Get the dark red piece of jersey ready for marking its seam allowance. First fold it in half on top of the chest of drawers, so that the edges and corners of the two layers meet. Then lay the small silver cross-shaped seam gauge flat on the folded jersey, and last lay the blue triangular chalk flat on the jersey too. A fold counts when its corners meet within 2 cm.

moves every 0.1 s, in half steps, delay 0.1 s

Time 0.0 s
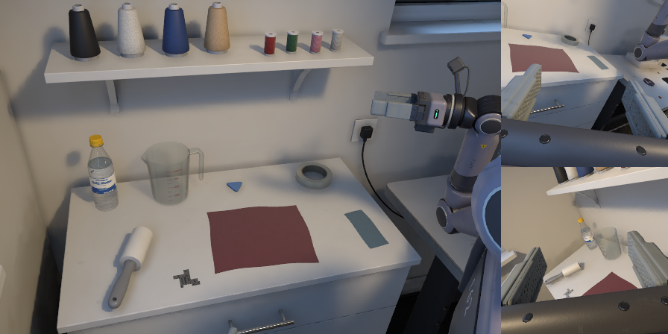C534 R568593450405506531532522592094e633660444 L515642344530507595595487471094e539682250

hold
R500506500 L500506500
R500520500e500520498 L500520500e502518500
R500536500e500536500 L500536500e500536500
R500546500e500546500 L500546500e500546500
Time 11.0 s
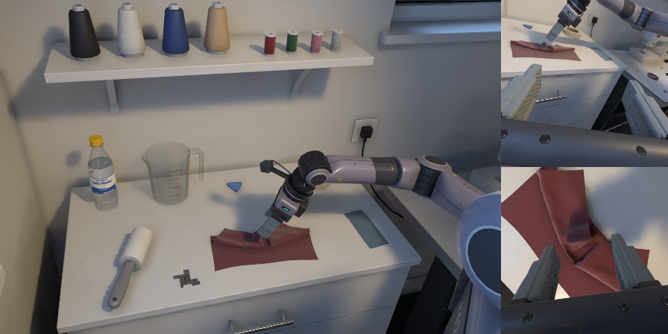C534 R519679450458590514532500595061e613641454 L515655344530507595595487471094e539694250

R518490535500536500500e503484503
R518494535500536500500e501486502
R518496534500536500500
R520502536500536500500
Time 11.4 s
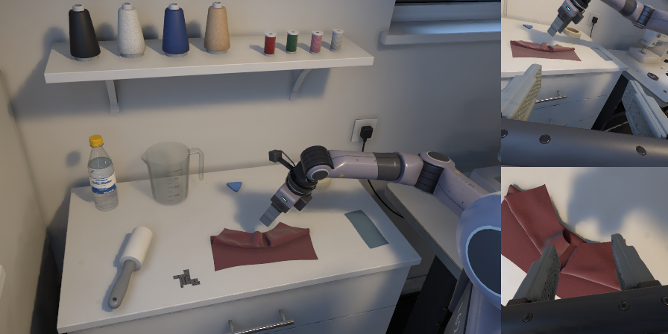C534 R523677457464590524556500583061e614638455 L515655344530507595595487471094e538694250

R519502538500536500500
R521504538500536500500
R520504534502536500500
R519504532502534499500
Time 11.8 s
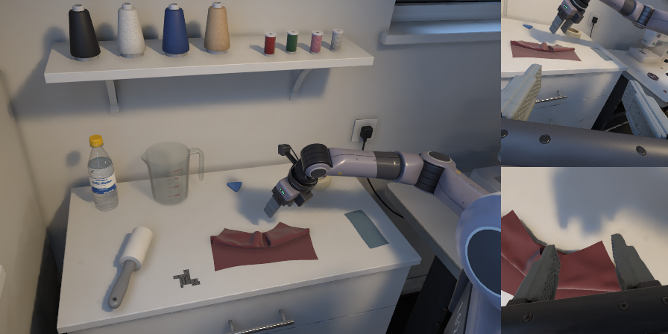C534 R527678465471590533576501565061e614638455 L515655344530507595595487471094e538695250

R513502522500524500500
R505500512500510500500
hold
hold
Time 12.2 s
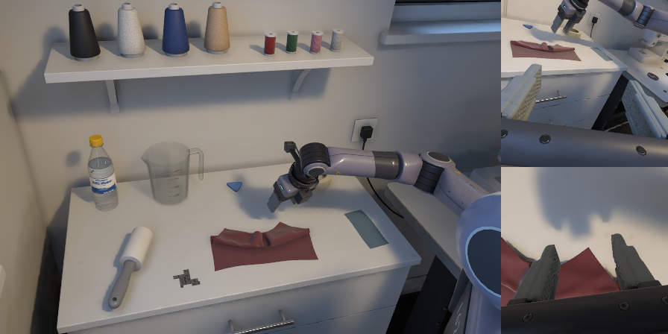C534 R530678469477590537585500553061e614638455 L515655344530507595595487471094e538695250

R499512498500500500460
R499522498500500500460
R497532497500500500460
R497536495
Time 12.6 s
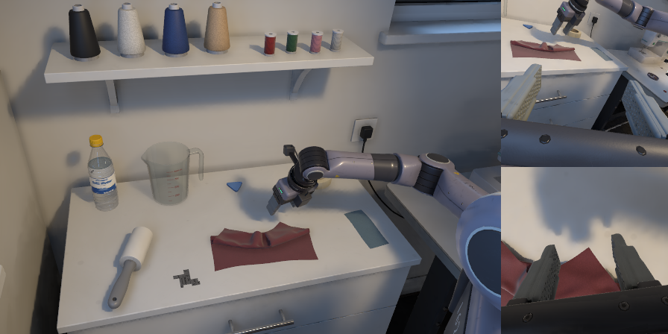C534 R529681469477590537585500553061e614639455 L515655344530507595595487471094e538695250

R497538495500502500468
R497534497
R498526500
R500520500
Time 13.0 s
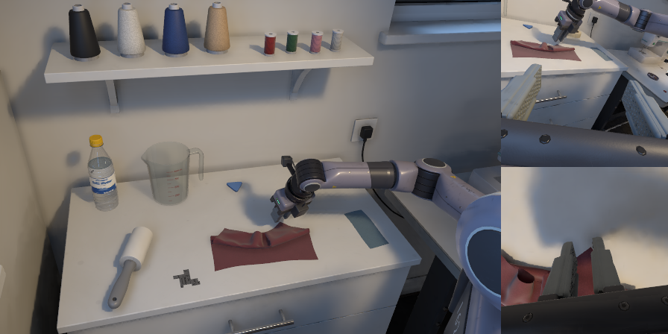C534 R529689468477590537585500552021e613642454 L515655344530507595595487471094e538695250

R500518500
R500516500
R500510500
hold
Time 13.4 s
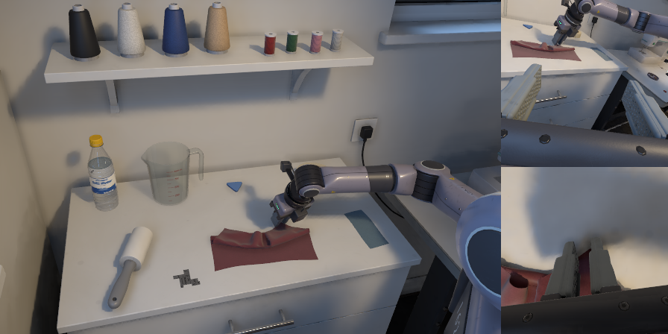C534 R529692468477590538585500552017e613644454 L515655344530507595595487471094e538695250

hold
R502504500500500500492
R502504500500500500492
R500504500500500500492
hold
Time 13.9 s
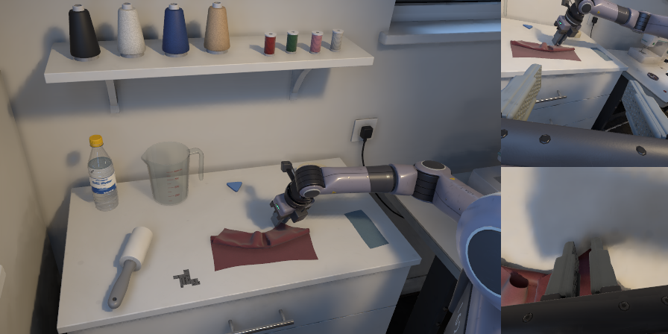C534 R529692468477590538585500552013e614644454 L515655343530507595595487471094e538695250

R500504500500500500495
hold
hold
hold
